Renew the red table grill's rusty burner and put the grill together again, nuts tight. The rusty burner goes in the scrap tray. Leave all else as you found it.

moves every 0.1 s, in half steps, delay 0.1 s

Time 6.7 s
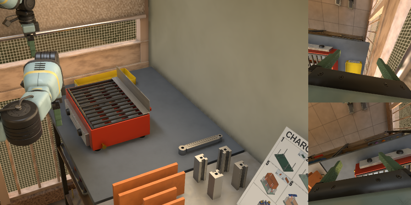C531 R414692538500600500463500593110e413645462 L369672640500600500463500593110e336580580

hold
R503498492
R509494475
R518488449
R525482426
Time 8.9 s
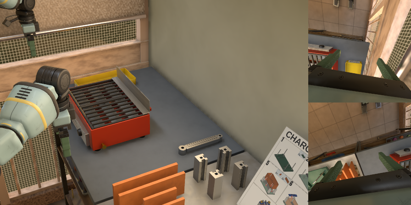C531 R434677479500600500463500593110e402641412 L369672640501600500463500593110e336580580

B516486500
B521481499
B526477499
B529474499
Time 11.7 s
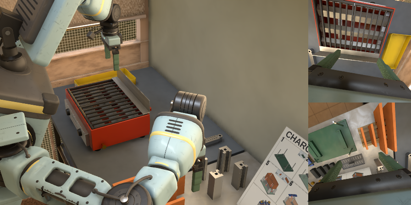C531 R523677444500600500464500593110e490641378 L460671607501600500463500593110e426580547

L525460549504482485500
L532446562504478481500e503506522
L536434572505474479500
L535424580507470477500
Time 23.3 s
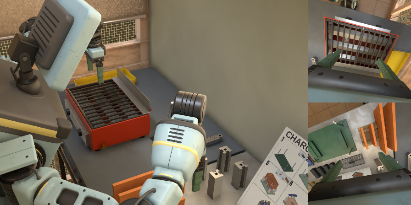C531 R523677444500600500464500593110e494653381 L444676587500600500455500589110e380643622

Re502508504
R500504500 L500502500
hold
hold
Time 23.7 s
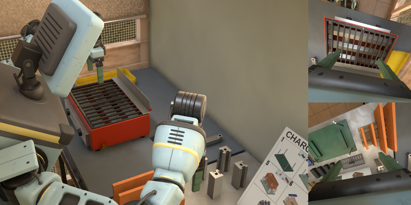C531 R523677444500600500464500593110e495655382 L444675587501600500455500589110e381646622

hold
hold
hold
R500500500 L506502503500510500460
L517504508500522502460
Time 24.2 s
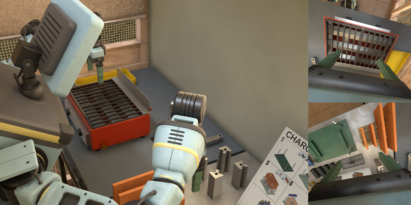C531 R523677444500600500464500593110e495655381 L444675587500600500455500589110e381646622

L532506516500542502460
L545508522500560500460
L556510527498570500460e536498495
L558510529500576500472
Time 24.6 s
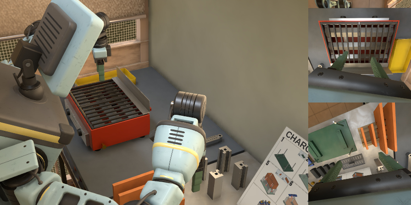C531 R523677444500600500464500593110e495655381 L451677590500600500482500598061e385647622

L558510529500578498500
L560512530500580498500
L560510530500580500500
L560510529500580500500e543498488
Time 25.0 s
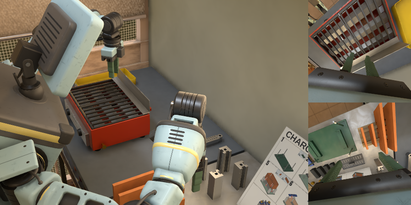C531 R523677444500600500464500593110e495655381 L463679597500600499538501593033e394648620

L556510527500574500500
L550508526500568498500
L537506519500550498500
L524504511502532498500
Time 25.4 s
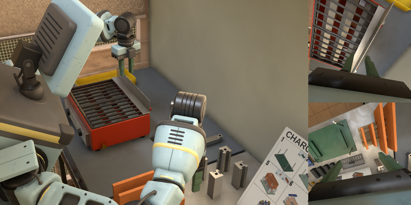C531 R523677444500600500464500593110e495655382 L475681603499600499581501559033e403648618

L511502505502516500500
hold
hold
hold
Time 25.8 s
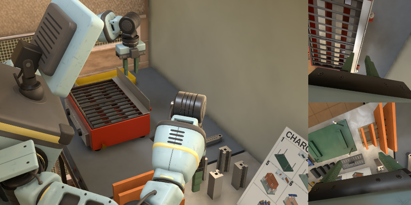C531 R523677444500600500464500593110e495655382 L478681604499600500589501546033e406648617

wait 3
L500518498
L498536498500500498500
L498544498
L498542498e493510505
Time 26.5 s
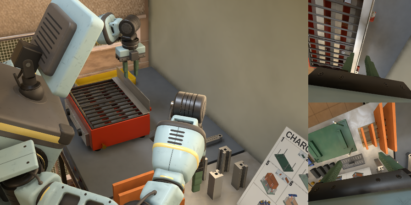C531 R523677444500600500464500593110e495655382 L478685604500600500589500546033e405650618

L500542498
L500540500
L500538500
L500532500
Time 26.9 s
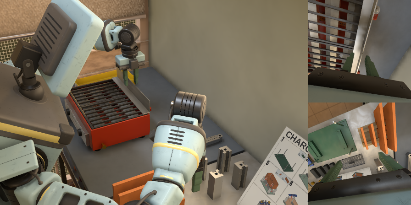C531 R523677444500600500464500593110e495655381 L478694604500600500589500546033e404653619

L500518500
hold
hold
L500498500500500500467
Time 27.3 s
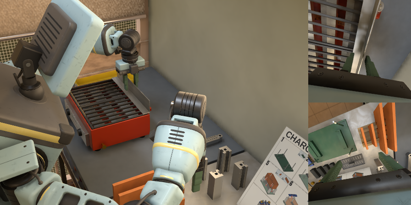C531 R523677444500600500464500593110e495655382 L478699604500600500589500546033e403655619

hold
hold
hold
L493500495
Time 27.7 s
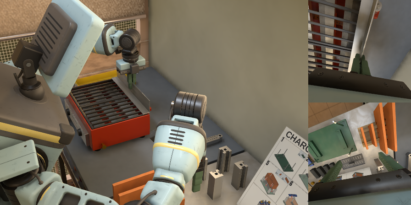C531 R524678445500600500464500593110e495655381 L479698604501600500589499546002e403655619

hold
hold
L493484495
L493464495
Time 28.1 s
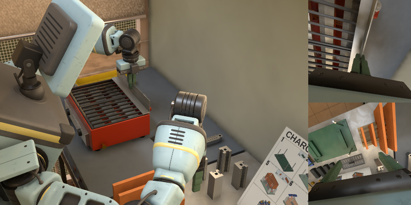C531 R524677445500600500464500593110e495655382 L479698604501600500589499546002e403655619

L494434497
L500420500
L524438511e530466482
L554470525
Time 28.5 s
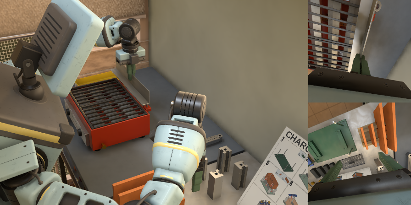C531 R523677444500600500464500593110e495655382 L479686605500600499589500546002e405651618

L575504537502502498500
L580530540
L563560532
L537584519
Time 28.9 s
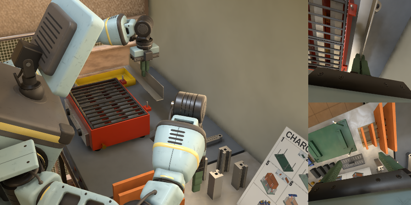C531 R524677444500600500464500593110e495655381 L494689612501600500589500545002e417649612

L515600508e504540503
L504604501e497538506
Re502506502 L500602500
L500598498
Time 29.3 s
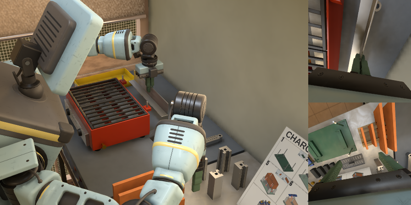C531 R523677444500600500464500593110e495654381 L497710614501600500589499545002e420658612

L498580498
L500552500e498518500
L498532500e500508500
L500520498e500506500
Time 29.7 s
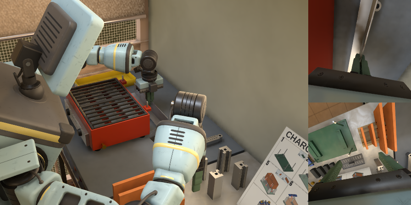C531 R523677444500600500464500593110e495656382 L497726614501600500589499546002e420666612

L500508498
hold
L500502500
hold
L500504500500500498530
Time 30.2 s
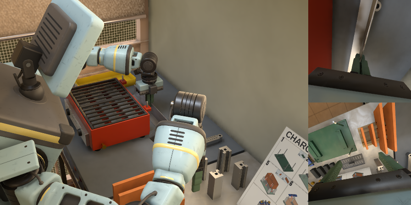C531 R523677444500600500464500593110e495656382 L497728614501600500589499546002e420667612

hold
hold
hold
hold
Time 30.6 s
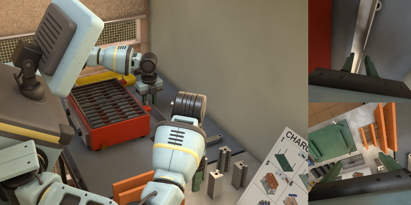C531 R523677444500600500464500593110e495656382 L497728614502600500589499546032e420667613

hold
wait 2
L500482500
L500458500
L500426500
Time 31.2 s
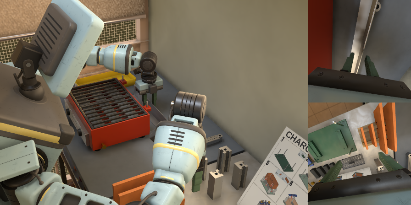C531 R523677444500600500464500593110e495656382 L497726614502600500589498546032e419666613

L498404498500502502500
L486398486500516502500e494450501
L472408467500536500537
L451438446500560500500
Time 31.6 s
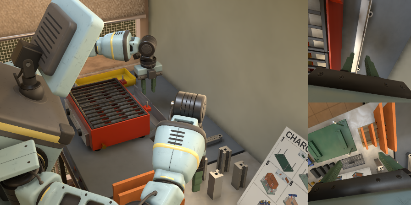C531 R523677444500600500464500593110e495656382 L495706612501600500592499538032e419658613

L436470428500578502500
L429488418500586502500
Re500500502 L427492417500590502500e460496517
L426494415500590502500e467496512
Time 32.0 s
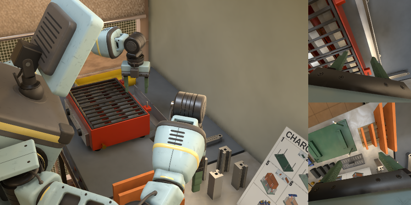C531 R523677444500600500464500593110e495656382 L482699596501600500598499482069e410656617

L429494416498588502500e475500509
L429496418498588502500e481500507
L434496426498582500500e484496504
L450498442498562500500
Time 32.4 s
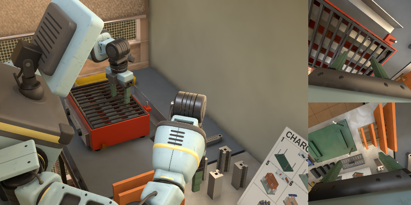C531 R523677444500600500464500593110e495656382 L467698578500600500567500426069e403655619

L469498462498538502500
L486500482498518502500
hold
hold
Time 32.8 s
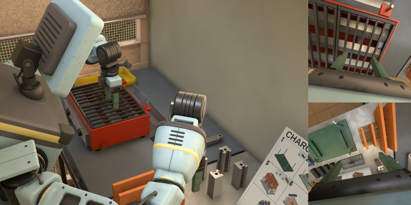C531 R523677444500600500464500593110e495656382 L461697572500600500546500411069e402655620

L500500500500500500500
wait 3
L502510500
L502522502
L500532502
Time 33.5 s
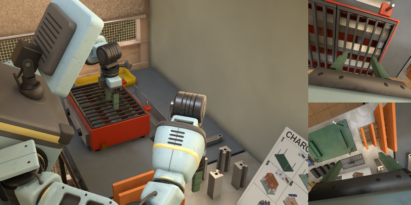C531 R523677444500600500464500593110e495656382 L461699571500600499546500411069e402655620

L500534502
L500530500
L500524500
hold
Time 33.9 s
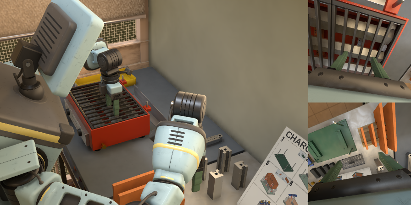C531 R523677444500600500464500593110e495656382 L461706572500600500546500411069e402658620

L500504500
hold
L500500500500500500460
L500500500500502500460
L500500500500500500460
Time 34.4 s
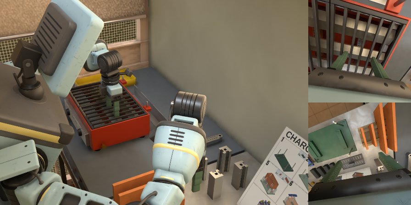C531 R523677444500600500464500593110e495656382 L461707572500600500546500411064e402659620

L500500500500500500490
L500500500500500500490
L500500500500500500490
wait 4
L500482500
L502462498
L507436489e515466490
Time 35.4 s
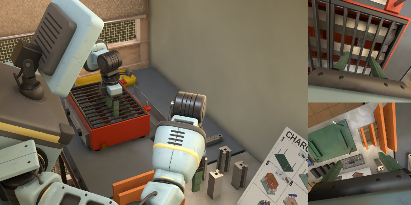C531 R523677444500600500464500593110e495656382 L461706572500600500546500411059e402659620

L511422472e528458484
L523440443e555464473
L534472417e576474462
L540490404e588480450
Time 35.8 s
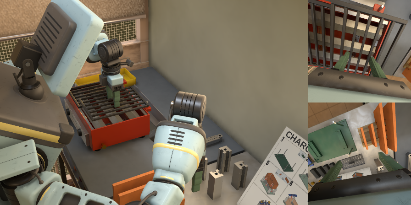C531 R523677444500600500464500593110e495656382 L464693566500600499546500411059e409652617

L541494400e588482444
L541496400e585482437
L539498400e580484431
L539500400e574490430
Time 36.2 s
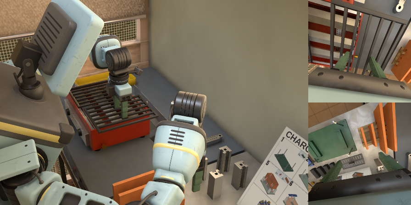C531 R523677444500600500464500593110e495656382 L473692545500600500546500411059e427648605

L538508404e567498429
L530540423e551514445
L521570447e539534461
L511592474e522550483
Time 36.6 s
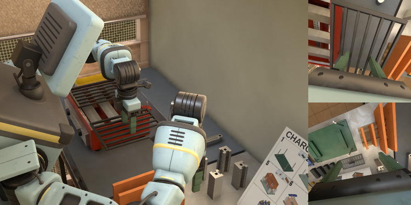C531 R524677444500600500464500593110e495656382 L481696525500600500546500411059e442648591

L503600492e510550499
L498604500e504552503
L498598502e504552499
L498580500e501546504
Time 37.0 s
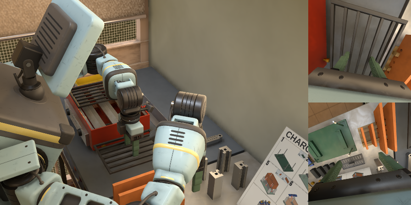C531 R523677444500600500464500593110e495656382 L483718521500600500546500411059e445659588

L498558500498500500500e502534498
L500534500e500520500
L500518502e498510502
L498508500e500504500
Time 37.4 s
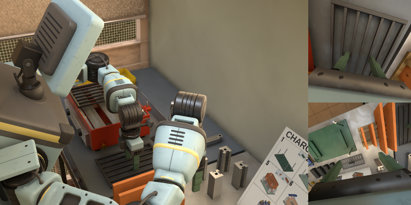C531 R524677444500600500464500593110e495656382 L483732521500600499546499411059e446667588

Le500498500
hold
hold
L500500500
L500502500
L500504500
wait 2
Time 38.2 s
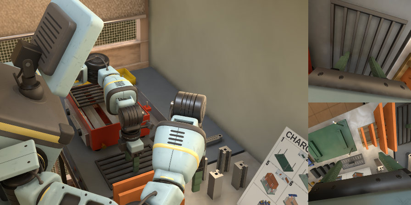C531 R523677444500600500464500593110e495656382 L483734521500600500546500411059e446668588

L500500500
L500502500498500500510
L500500500
hold
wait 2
